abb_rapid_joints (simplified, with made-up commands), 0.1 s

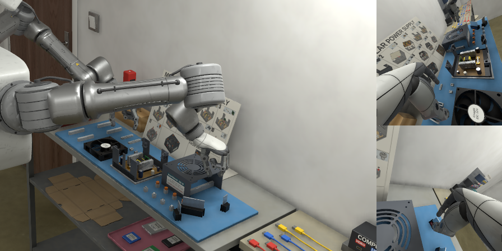R joints 92 58 -105 98 -123 78 -64, 651 -310 126, 5 -9 -100, 66 -74 10, 7, tips 16 34 135, 17 67 136, 7 47 80, -11 43 72. L joints 83 64 -105 113 61 -23 34, 636 167 111, 0 0 -100, -63 78 0, 46, tips 12 -8 134, 16 -93 135, 7 -47 80, -11 -44 71. Torso joints 781. Base. Camera -435 -1270 922, 64 65 -41, 74 -67 9
T_ROB_R: MoveAbsJ [91.9,58.4,-105.0,98.0,-122.6,77.6,-63.6], v10, fine, tool0;
T_ROB_R: g_MoveTo 7.3;
T_ROB_R: Set_thumb [15.7,33.6,134.6];
T_ROB_R: Set_index [16.6,67.5,135.6];
T_ROB_R: Set_middle [6.8,46.9,80.3];
T_ROB_R: Set_ring [-11.0,43.2,71.8];
T_ROB_L: MoveAbsJ [83.4,63.7,-105.3,113.2,60.7,-23.1,34.5], v10, fine, tool0;
T_ROB_L: g_MoveTo 45.7;
T_ROB_L: Set_thumb [11.7,-8.3,133.9];
T_ROB_L: Set_index [16.4,-93.2,135.4];
T_ROB_L: Set_middle [6.7,-47.3,80.3];
T_ROB_L: Set_ring [-10.7,-43.6,71.3];
Set_torso [781.3];
Set_base [0.0,0.0,0.0];

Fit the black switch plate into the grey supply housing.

T_ROB_R: MoveAbsJ [91.3,57.6,-104.6,94.9,-120.2,81.4,-60.0], v150, fine, tool0;
T_ROB_R: g_MoveTo 7.2;
T_ROB_R: Set_thumb [15.3,33.9,134.6];
T_ROB_R: Set_index [15.9,67.3,135.7];
T_ROB_R: Set_middle [6.7,47.6,80.4];
T_ROB_R: Set_ring [-11.0,43.2,72.0];
T_ROB_L: g_MoveTo 45.5;
T_ROB_L: Set_thumb [11.4,-8.1,133.8];
T_ROB_L: Set_index [16.8,-93.2,135.4];
T_ROB_L: Set_middle [6.8,-47.3,80.4];
T_ROB_L: Set_ring [-10.8,-43.7,70.5];
